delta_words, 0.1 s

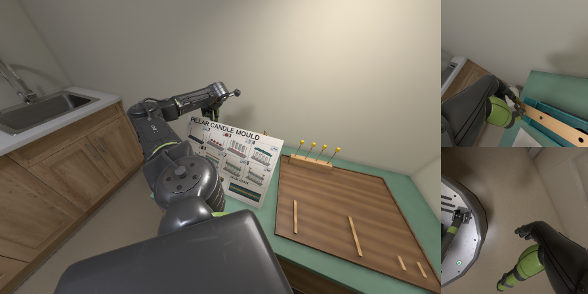R 197 989 -372, -74 67 1, 67 74 -8, 96, tips 15 -12 123, 21 106 124, 4 106 125, -13 107 122, -28 104 102. L -40 428 687, 0 100 0, 48 0 -88, 7, tips 22 -31 124, 15 -62 126, 6 -44 68, -10 -40 60, -21 -40 54. Base. Head 73 42. Camera 1427, 0 67 74, 100 0 0

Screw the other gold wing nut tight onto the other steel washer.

R right 0 tipaway 0t500500500i500500500r500500500 L right 1 away 1 cw 4 close 7t495490497i502510497m500500498r500499499l500500499 B500500500
